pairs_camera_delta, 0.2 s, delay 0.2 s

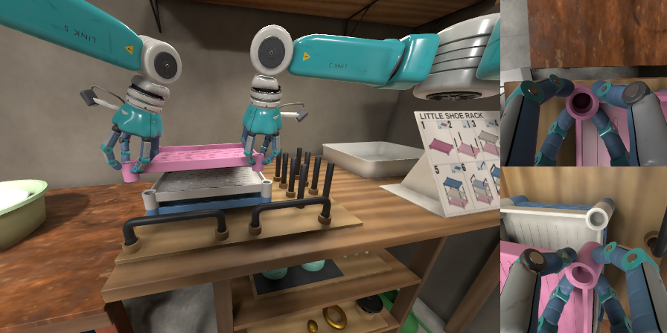R 19 -23 410, -8 80 59, -57 45 -69, 24, tips 0 -18 124, 20 0 123, 0 19 123, -18 0 123. L -259 -6 361, -41 87 27, -76 -49 43, 26, tips 0 19 124, 21 0 123, 0 -20 122, -17 0 121. Base. Head -21 20. Camera 277, 0 -94 -34

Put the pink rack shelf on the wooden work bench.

R: position x=-70 y=-2 z=-45 rotation rx=+0.5 ry=+6.9 rz=+2.5 grip=-15 thumb thumb_x=+0 thumb_y=+14 thumb_z=-7 index index_x=-18 index_y=+0 index_z=-8 middle middle_x=+0 middle_y=-18 middle_z=-9 ring ring_x=+17 ring_y=+0 ring_z=-9 | L: position x=-74 y=-14 z=-11 rotation rx=-0.1 ry=+6.6 rz=+2.8 grip=-15 thumb thumb_x=+0 thumb_y=-11 thumb_z=-6 index index_x=-14 index_y=+1 index_z=-6 middle middle_x=+0 middle_y=+13 middle_z=-5 ring ring_x=+9 ring_y=+1 ring_z=-4 | base forward=+0 left=+0 turn_left=+0.0 | head pan=+0.1 tilt=+0.0
